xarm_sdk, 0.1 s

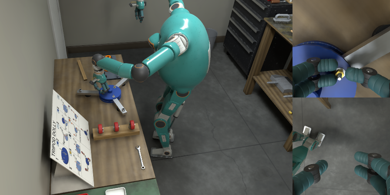R 307 -310 210, 0 0 -100, 47 -88 0, 40, tips 0 -29 145, 12 28 146, -12 28 146. L 445 380 36, -1 0 -100, 88 -48 -1, 9, tips 0 14 129, 12 -12 130, -12 -13 131. Base. Camera 46 1694 1187, 6 -75 -66, -99 -13 5
right.set_servo_cartesian([307.2, -310.1, 209.9, -179.8, -0.1, 28.0])
right.set_gripper_position(267)
right.move_thumb(0.0, -29.0, 145.3)
right.move_index(11.5, 27.7, 146.5)
right.move_middle(-11.5, 27.7, 146.3)
left.set_servo_cartesian([444.8, 379.9, 35.9, -179.7, 0.3, 61.5])
left.set_gripper_position(64)
left.move_thumb(0.0, 13.8, 129.1)
left.move_index(11.5, -12.5, 130.3)
left.move_middle(-11.5, -13.0, 130.7)
base.move(0.0, 0.0, 0.0)

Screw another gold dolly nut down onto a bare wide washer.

right.set_servo_cartesian([307.2, -310.1, 210.0, -179.8, -0.1, 28.0])
right.set_gripper_position(265)
right.move_thumb(0.0, -29.1, 145.2)
right.move_index(11.5, 27.5, 146.4)
right.move_middle(-11.5, 28.3, 146.3)
left.set_servo_cartesian([443.4, 380.2, 35.9, -180.1, 0.5, 61.0])
left.set_gripper_position(31)
left.move_thumb(0.0, 9.8, 129.1)
left.move_index(11.5, -8.5, 130.3)
left.move_middle(-11.5, -9.0, 130.7)
